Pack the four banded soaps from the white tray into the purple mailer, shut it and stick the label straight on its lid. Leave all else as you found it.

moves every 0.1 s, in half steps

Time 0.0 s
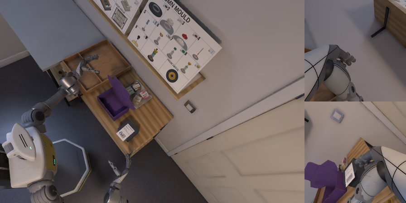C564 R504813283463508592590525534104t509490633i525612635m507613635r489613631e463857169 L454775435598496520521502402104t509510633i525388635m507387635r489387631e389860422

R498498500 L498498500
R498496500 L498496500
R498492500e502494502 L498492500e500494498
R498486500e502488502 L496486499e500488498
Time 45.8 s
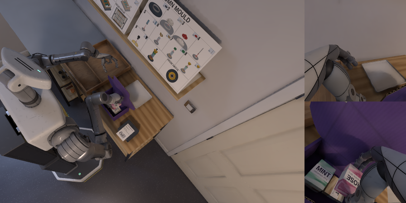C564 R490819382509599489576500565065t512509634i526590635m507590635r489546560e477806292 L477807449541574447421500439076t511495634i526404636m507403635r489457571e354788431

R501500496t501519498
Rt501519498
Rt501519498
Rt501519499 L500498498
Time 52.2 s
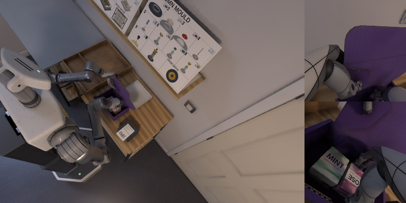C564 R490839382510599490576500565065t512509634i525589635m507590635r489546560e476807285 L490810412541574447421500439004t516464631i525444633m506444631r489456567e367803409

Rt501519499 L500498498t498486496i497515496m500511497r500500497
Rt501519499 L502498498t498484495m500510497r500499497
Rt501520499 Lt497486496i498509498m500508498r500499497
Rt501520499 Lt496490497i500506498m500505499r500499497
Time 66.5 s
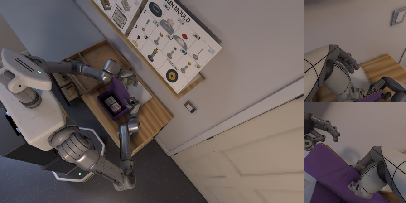C564 R510807389433525570572500569002t516536633i525554635m507554634r488546561e513782251 L515779399520591464421494439047t513481634i526418636m507418636r489456571e416783428

Rt502537482
Rt502537482
Rt502537483
Rt502537483 L492500497
Rt502537483 L480502487
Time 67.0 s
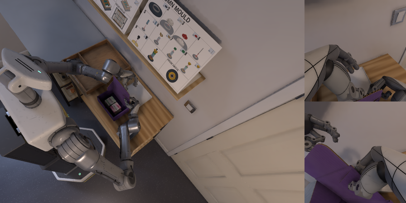C564 R510807389433525570572500569002t516536633i525554635m507554634r488547560e513782251 L514779398520591464421494439046t513480634i526418636m507418636r489456571e416783428

Rt502537482 L469506479
Rt502537482 L464510474
Rt502537482 L466516474
Rt502537482 L467522476e477516494
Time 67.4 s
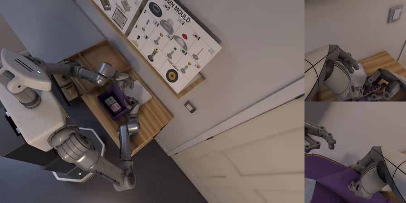C564 R510807388433525570572500569002t516535633i525552634m507553634r488547560e513782250 L508781393521591464421494439042t514476634i526418636m507418636r489456571e413786426

Rt502538482 L471530479t499505500
Rt502538483i495483491 L477536482t499507500
Rt502538482 L480542487
Rt502538482 L486544489500500502500t499509501
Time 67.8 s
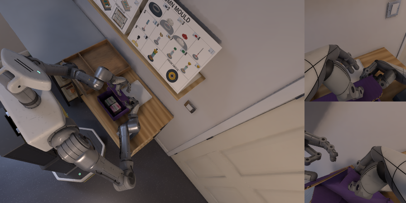C564 R510807388433525570572499569002t516535633i525552634m507553634r488547560e513782250 L504788389520591464421494439044t514477633i526418636m507418636r489456571e407790424

R500506502t502538482 L489546494t499508501
Rt502538482 L496548501t499508501
Rt502538482 L497544504t499508501
Rt502538482 L499526504
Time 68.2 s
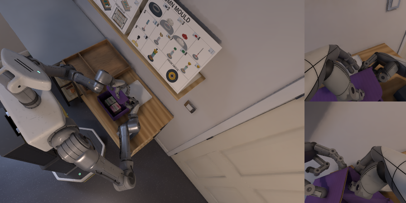C564 R510807388433525570572500569002t516535633i526553634m507553634r488547560e513782251 L503796389519591464421493439051t513485634i526418636m507418636r489456571e403793422

Rt502538482
Rt502538482 Lt500501500
Rt502538482 Lt500499500
R500506500t501524492i496489495m498490495 Lt500498500
R505502495t500504499i499498499m500498499 Lt501497500
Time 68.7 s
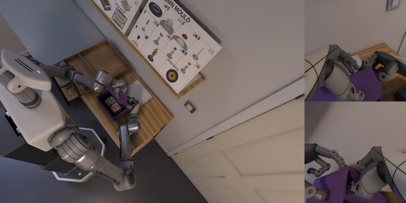C564 R510807388433525570572500569002t516535634i525553635m506554634r488547560e513782251 L503796389520591464421493439051t513485634i526418636m507418636r489456571e402793422

R510500488t500499500i501500500m501500500 Lt501496500
R516500478i501500500m501500500 Lt501496500
R518498475t500500499i500501499m500501499 Lt501495500
R519498473t500500499m500501499
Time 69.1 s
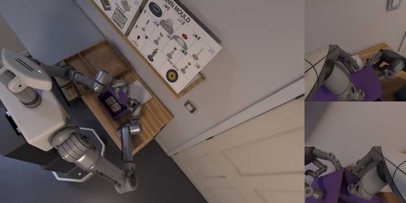C564 R514807385433526570572500569008t515531634i526555635m507556635r488547560e515779248 L503796389519591464421493439049t513483634i526418636m507418636r489456571e402793422

R519498471t500498499i500504499m500504499 Lt501495500
R523498469t499496500i501512500m500512500r500498504 L498500500t501495499
R526500468t499492501i500518500m500516501r501497507
R531500463t498491501i500517501m500516501r501498508
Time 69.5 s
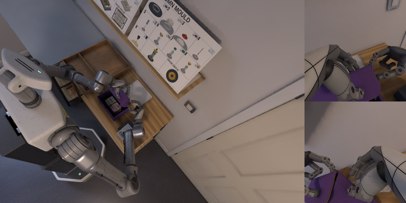C564 R519807378434526570572500569027t515526634i526569634m507569635r489544565e518773243 L503796389519591464421493439046t514480634i526418636m507418636r489456571e402793422

R526498464t499495501i499510501r501499507
R516498478t500499500
Rt500502500r500499503
Rt500503500
hold
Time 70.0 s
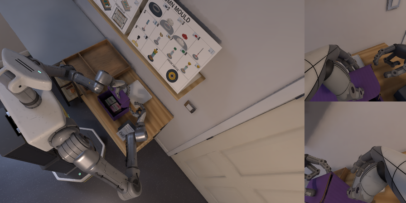C564 R523807374433526570572500569035t514524634i525576635m507576635r490543571e519769241 L503796389520591464421493439046t514480634i526418636m507418636r489456571e402793422

Rt500502500
hold
R494498501 Lt500499501
hold
hold
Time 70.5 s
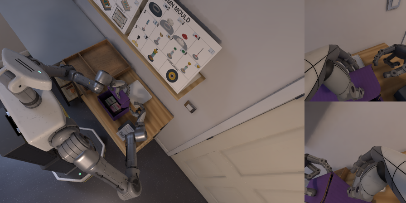C564 R522807374433526570572500569034t514526634i525576635m507576635r490543571e519769241 L503796389520591464421493439046t514480634i526418636m507418636r489456571e402793422

Lt500499500
hold
R496498499t500501500i500499500 Lt500497500i500502500m500502500
R491500482502498490500 L494504499500500498500t501495499m500502499
R482502461503496480500t501509498i500496499m499497499r500500499 L489506494t501490498i500505499m500505498r500500498
R476506439505494470500t500501500i500499500m499500500r499500500 L482508487504500499500t500499500i500501500m500501500r500501500
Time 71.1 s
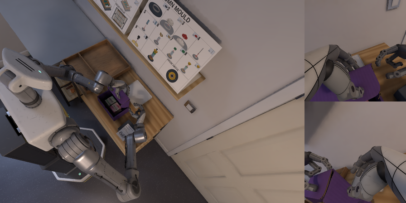C564 R521807371434529570571494570031t515528634i525574635m507575635r490543571e517769237 L503797389520591464421493439041t514477634i526420636m507420635r489456571e401794421

R471508428506492466500t500501500i500498500m500497500 L477510480508502499500t500501500i500501500r500500501
R470508426506492463500t500511497i499495499m500495499r500500499 L475514478512502500500r500500501
R468510426506490463500t500499500i500501500m500501500r501500500 L475518478512500502500t500501500
R468510426506490464500t500498501i500501501m500501501 L475522480514500502500e493506493
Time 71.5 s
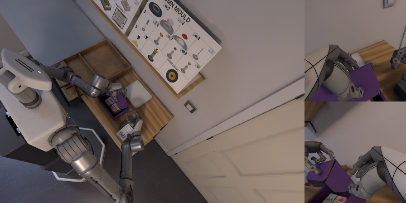C564 R516810355440543568564474573019t516535632i525571634m507572634r489543570e510766225 L498800384519593470421497439042t514478634i526421636m507420635r489457571e399796419

R470510426508490465500i501502501m500501501r500500501e456486448 L473524477514500502500e493504495
R468510426508490463500 L471528477514500502500
R468510426506490463500 L472532475514500500500
R468508426506490464500 L471536477515500494500
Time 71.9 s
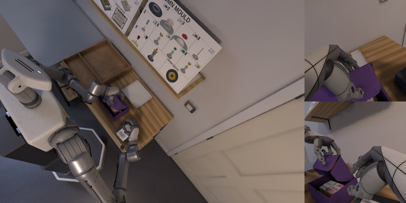C564 R511813340449555566549456575028t515529634i526573635m507573635r489543571e500762214 L493805380518596479421502439044t514480634i526420636m507419636r489457571e397797417

R468510426508490465500 L471538479516500487500m500502500
R468512426508490463500 L473536481517500481500t501497500
R468512426506490463500 L474534484518500477500t501495500r500500501
R467512428506490464500 L478534486518500479500i500502499m500502499e454508496
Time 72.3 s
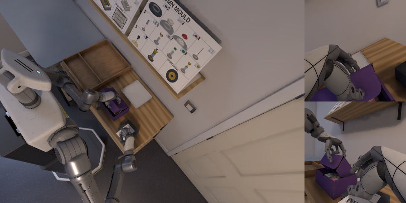C564 R505815324460563566531441575027t515529634i526573635m507573635r489543571e490757205 L489811376530595492422519440046t513482634i526420636m507419636r489457571e388800414

R469512430506492464500 L482532489518500479500t501490499i499504499m500504499r500500498
R475520441506492464500 L484532489518500479500t501490499r500500497
R483528457506490464500 L484534489516502478500t501490498r500500497
R495540481506490464500 L487532492515502480500t501492498m499504499r500500497
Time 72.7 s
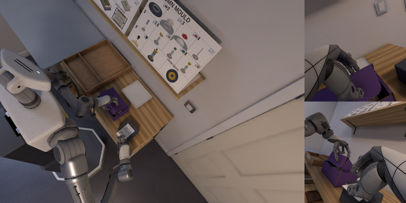C564 R501818313472568567513433573027t515529634i526573635m507573635r489543571e481754199 L486816374542591503426536443044t513480634i525422635m507419635r489457569e379802413

R504548501506490464500 L489530494513500484500t500493499r500499498
R508548512505492468500 L492524497510500488500t500494499i500503500m499505499r500499498
R508540512505494472500 L494522497507500493500t500494499r500499498
R503524509503496482500 L496514499503500496500t500493499i500502500m500504500
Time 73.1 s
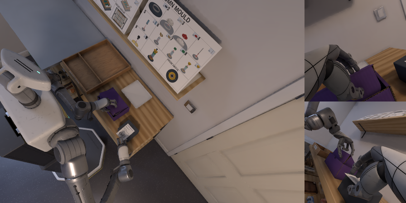C564 R503829313486570570490429570027t515529634i526573635m507573635r489543571e479762203 L485821373552585511430549448041t514480634i525424635m507420635r489456566e375802411

R499508504 Lt500493499i500501500
Lt500493499m500502500
Lt500493499r500499499
Lt499494500i501500500r500499498
Lt499495500i500499500m500502500
Lt499496500m500501500
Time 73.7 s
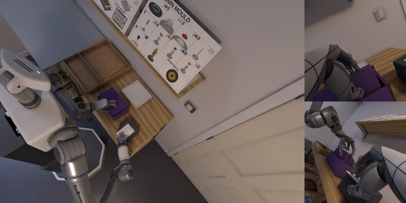C564 R503830313487570570487429569027t515529634i526573635m507573635r489543571e479764203 L485821373553584511431550448042t514480634i526423635m507420635r489454563e375803411

R500498500 Lt499497499i500499500r500501501
Lt499498499r500501502
Lt499498499r500501503
Lt499495500i500501500
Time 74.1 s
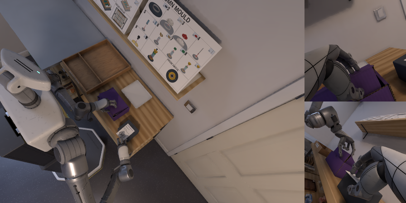C564 R504830313487570570487429569027t515529634i526573635m507573635r489543571e479764203 L485821373552584511431550448043t513481634i526422635m507420635r489455565e375803411

Lt499492499i500502500m500503500r500500501
R500498502 L497500504497502504500t500495500m500502500e505496509
R501498504 L496498501488502512500t500500499i500499500m500501500r500500499e506496511
R505498507 L492500499479504517500t500501500m500500499
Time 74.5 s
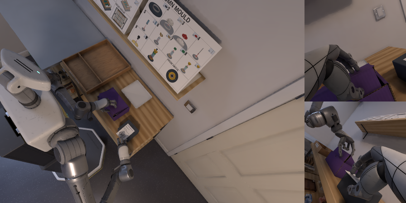C564 R504830313487570570487429569027t515529634i526573635m507573635r489543571e479764204 L484821373550587508429546447043t514480634i526423635m507419635r489456566e375802412

R505498509 L488508496475506516500t500502500i500498500
R505498509 L485518493474506512500t500503500i500498500m500500499
R503498507 L483524493476504508500t500503500i500498500m500501500
R505498507 L483526495479504505500t499505500i500496500m500498500
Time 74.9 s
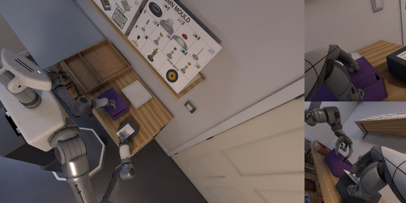C564 R506830315487570570487429569027t515529634i526573635m507573635r489543571e480764205 L482825371542590490423529443048t513483634i526421635m507416635r489456565e372801414

R505498507 L488524498484504501500t499507500i500490500m500493500r500500503
R505500507 L492522499488502498500t499505500m499493500r500501504
R505500507 L496516499t500502500m499493501r500501505e493498505
R505498507 L496504499
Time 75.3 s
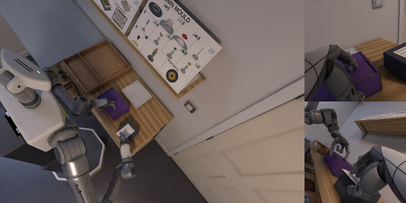C564 R507830316487570570487429569027t515529634i526573635m507573635r489543571e482765206 L480829370541589482422524442061t512488634i526412635m507411634r489456568e368801415

R505498507 L498490502498500500500r500500502
R505498509 L498476502494502497500
R505498509 L497458504489504492500m500501500
R503498507 L495456503489504492500m501503500
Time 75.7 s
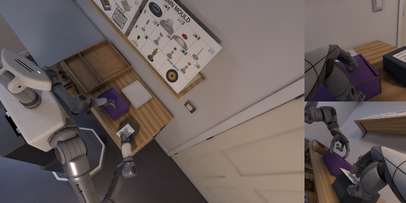C564 R509830318487570570487429569027t515529634i526573635m507573635r489543571e483766207 L481824370543587478422524442063t512488634i526411635m506407636r489457571e368800417

L495472503493502495500
hold
hold
hold
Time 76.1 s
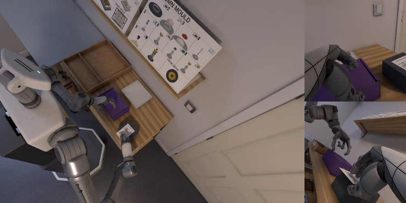C564 R509830318487570570487429569027t515529634i526573635m507573635r489543571e483766207 L480821370545586475422524442061t512488634i526411635m507410636r489457571e367799418

Rt501504500i500497500m500498500
Rt501506500i500495500m500495500
Rt501506500i500495500
Rt501505500i500495500m500495500
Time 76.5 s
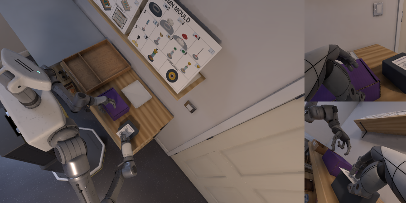C564 R509830318487570570487429569018t516534634i526568635m507569635r489543571e483766207 L480821370545586475422524442061t512488634i526411635m507410636r489457571e367799418

Rt501504500i500495500m500495500
Rt501504500i500495500m500495500
Rt501504500i500494500m500495500
Rt501504500i500494500m500495500
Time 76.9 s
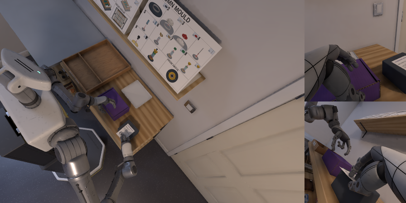C564 R509830318487570570487429569008t517539634i526563636m507563635r489543571e483766207 L480821370545586475422524442061t512488634i526411635m507410636r489457571e367799418

Rt501504500i500494500m501500500
Rt501505500i499499500m500500499
Rt500502499i499498499m500498499
Rt501508497i498495498m499494498r500500499
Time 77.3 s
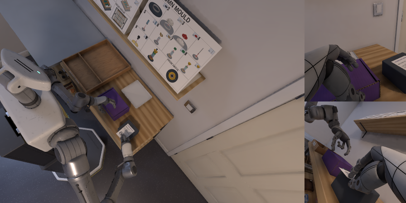C564 R509830318487570570487429569004t517541635i526560636m507564635r489543571e483766207 L480821370545586475422524442061t512488634i526411635m507410636r489457571e367799418

R497488504t501508497i499493498m499492498r500500497 L499498508
R498464502t500507498i499495499m499494499 L502494523498500498500e500488522
R498442502t500505498m500495498r500500497 L508492540497502495500e498478536
R495428503500500502500t500507498i499495498r500501498 L511490555495502495500e494472546
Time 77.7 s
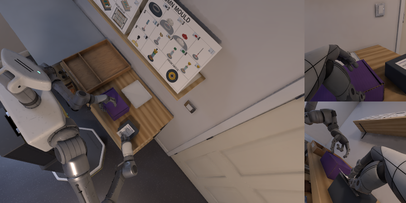C564 R509824319487571570487429569000t518544634i525557636m506559635r489543568e484762205 L481820374546585474422525442061t512488634i526411635m507410636r489457571e366797422

R491428517503502507500t500508498r500501498 L513488565495502495500
R485436542510504514500t500509497i499494498m500497499r500501498 L515486569495502495500
R479450567517506521500t500510497r500501498 L515486569495500495500
R473468587520508528500t500511496i498492497m499495498r500501498 L515486569495500495500
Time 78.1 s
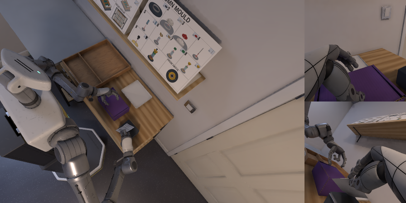C564 R507811326483565574496425566000t518545634i526557636m507559635r489545566e485762204 L485818387548582470422525442061t512488634i526411635m507410636r489457571e364791431

R470480596521510530500t500512496m499494498r500501498 L515488569495502495500e493464541
R467486600521510532500t500514494i498491496m499494497 L515488569495502495500e495462542
R467488602521510532500t501515494i498491496m500494497r500500498 L515486569495502493500e494466536
R467490600521510532500t501516494i498490496m500494497 L513486565e493470529
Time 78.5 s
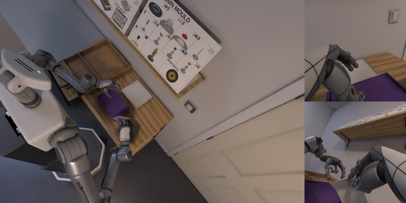C564 R500807347475549583518418554000t518545633i526556635m507558635r489546563e480779216 L489816401551579466422525442061t512488634i526411635m507410636r489457571e363783439

R467490602521508530500t501517493m500493497 L513488559497500495500e496474526
R466490604518508527500t501518493i497489496r500501499 L511490546497500495500
R466492606513506520500t501519492i496489495m499492496r500501499 L506494536
R466494606506504511500t501520492i496488495r500501498 L503494517498500498500
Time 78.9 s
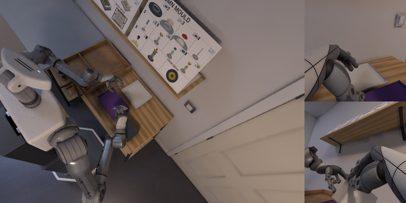C564 R494805366471534589535417543000t518545633i526556635m507558635r489546562e472795234 L491814411553577465423526442061t512488634i526411635m507410636r489457571e362779443

R466504592503502505500t501520492 L499498504
R471524554t501520492
R475542516t501519491
R479548490t501519491
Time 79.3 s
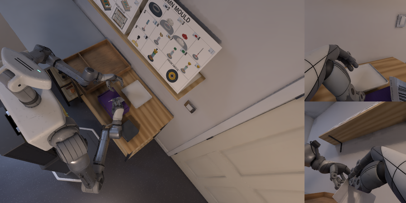C564 R487809382471531591539417541000t518546634i525556636m507558635r489547560e468802246 L491814413553577464423526442061t512488634i526411635m507410636r489457571e362779443

R483548483t500519491
R485546481t500519492
R488540484t501521491
R493526491t501522491i497489495m499489495
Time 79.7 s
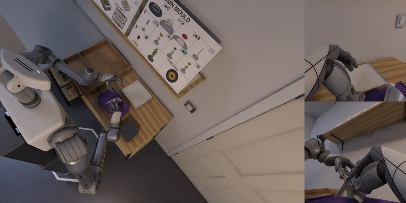C564 R484818378471531591538417540000t518545633i525554635m507558634r489547560e465802245 L491814412553577464423526442061t512488634i526411635m507410636r489457571e362779443

Rt502520492i498491496
Rt502521491
Rt502522491m499492496
Rt502522491
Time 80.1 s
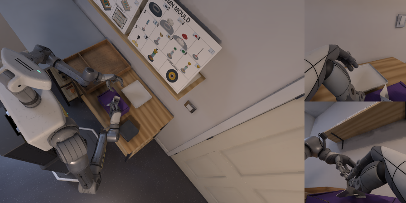C564 R484819378471531591538417541000t517544634i526554635m507557634r489547560e464802245 L491814413553577464423526442061t512488634i526411635m507410636r489457571e362779443

Rt502522491
R501498496t502522491 L501498496
Rt502522491
Rt502522491
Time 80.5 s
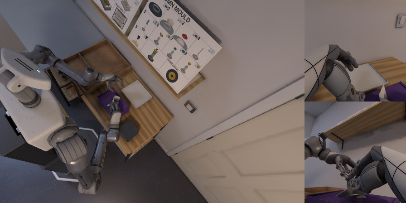C564 R484819378471531591538417541000t517544634i526554635m507558634r489547560e464802245 L491814412553577464423526442061t512488634i526411635m507410636r489457571e362779443

Rt502522491 L498498498
Rt502522490
R498498498t502522490
R498486498502500498500t502522490 L495496503
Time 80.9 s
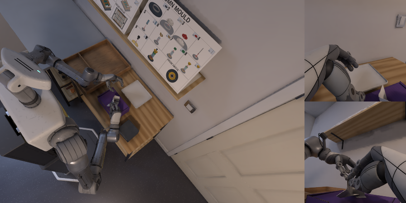C564 R484819378471531591538417541000t518544634i526555635m507558634r489547560e464802245 L491814412553577464423526442061t512488634i526411635m507410636r489457571e362779443

R500472498505502495500t502522491 L490492509
R500460498508502491500t502522491m499493497 L486488512
R502456500512500488500t502521491 L486488514
R504452503517500485500t502516494i497491497m499495498 L486488514
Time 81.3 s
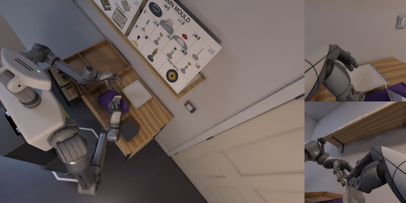C564 R484813378473529592535414537000t518545634i526555635m507558635r489547560e464802245 L489812414553577464423526442061t512488634i526411635m507410636r489457571e359777445

R507452505519500481500t502514495i497492497m499496498 L486490514
R505456507519500481500t502514495e505508521 L488490512
R505462505517500485500t502515494 L490492511
R502476502512500492500t502515494 L493494505
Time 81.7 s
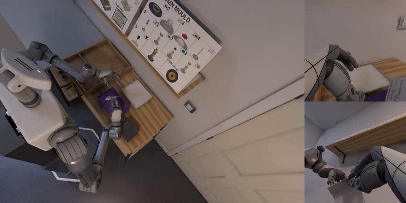C564 R486803380477519595523406525000t518544634i525555636m506558635r489547560e465803248 L487810418553577464423526442061t512488634i526411635m507410636r489457571e357774446

Rt502515494 L496496499
Rt501515494
Rt501515494
Rt501515494
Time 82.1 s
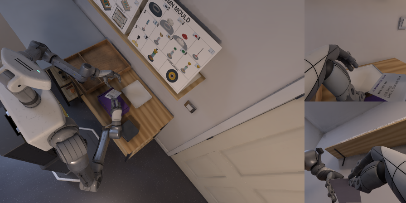C564 R486802380477517596522405522000t518545634i525556636m506558635r489547560e466803248 L486810418553577464423526442061t512488634i526411635m507410636r489457571e356774446

R497508495502508500500t501515494
R493518493504518503500t501515494
R488528490505526507500t501515494
R486532489507532507500t501515494
